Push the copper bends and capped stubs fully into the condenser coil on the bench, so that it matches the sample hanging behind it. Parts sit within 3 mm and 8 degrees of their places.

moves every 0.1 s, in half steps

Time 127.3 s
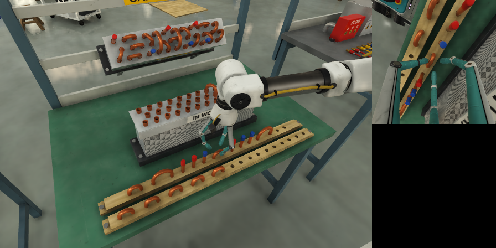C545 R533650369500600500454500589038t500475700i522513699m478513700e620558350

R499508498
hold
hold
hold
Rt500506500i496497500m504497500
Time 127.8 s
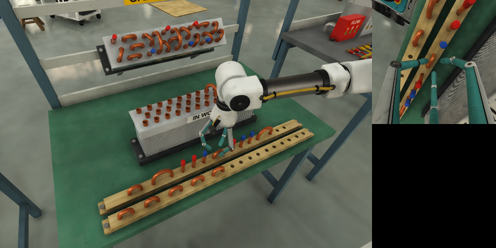C545 R533651369500600500454500589038t500475700i522513699m478513700e620558350

hold
Rt500506500i496497500m504497500
Rt500506500i496498500m505498500
Rt500506500i496498500m505498500
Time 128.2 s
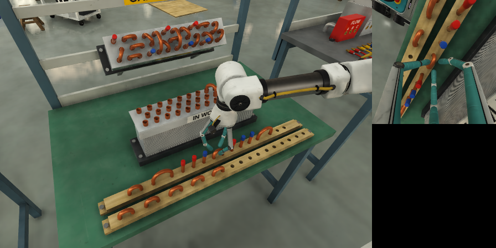C545 R533651369500600500454500589027t500481700i518510699m482510699e620558350

Rt500501499i496498500m504498500
Rt500500499i496498500m504497500
Ri496498500m504497500
Ri496498500m504497500
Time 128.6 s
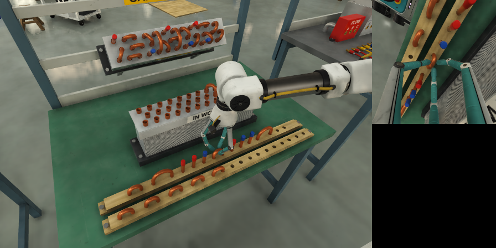C545 R533651369500600500454500589018t500482700i513507699m488507700e620558350

Ri496498500m504498500
Ri496498500m504498500
Ri496498500m505497500
Ri496497500m500499500
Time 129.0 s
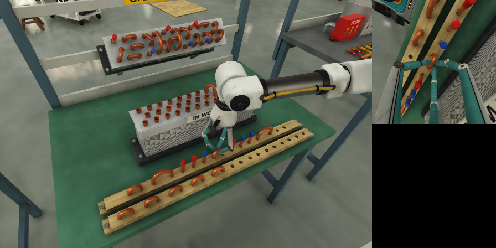C545 R533651369500600500454500589011t500482700i508505700m493505700e620558350

Ri496497500
Rt500503499i498498499m504497498
hold
R500498494
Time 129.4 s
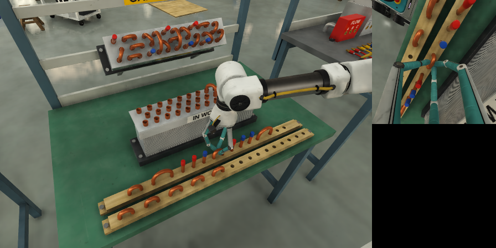C545 R533651369500600500454500589009t500482700i506504700m494504699e620558350

R505498488
R506492486m502498499
R505480488
R502460493
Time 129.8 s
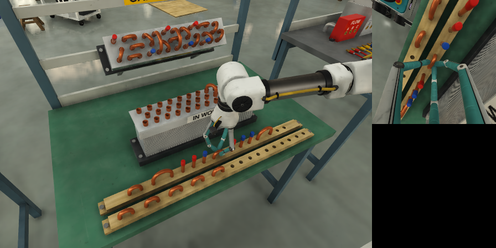C545 R534651368500600500454500589009t500482700i506504699m494504699e621558350

R499438496e512470511
R498412499
R498388501
R497374503
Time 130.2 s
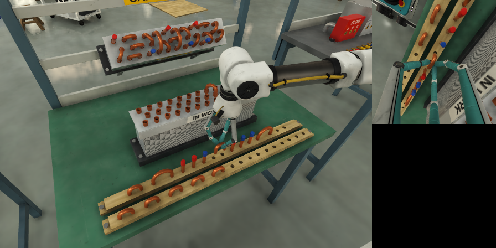C545 R534638368500600500454500589009t500482700i506504699m494504699e623553352

R493368511
R489366520
R484368530
R478374544e478448532
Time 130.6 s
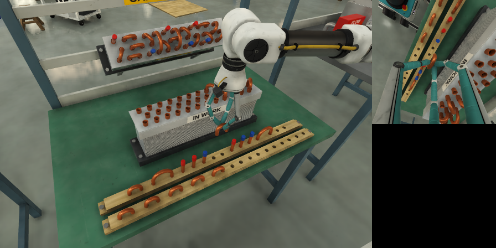C545 R532617371500600500454499589009t500482700i506504699m494504699e623545356

R471384557e468452533
R464402575e456458534
R457426592e443466534
R450450607e432478531
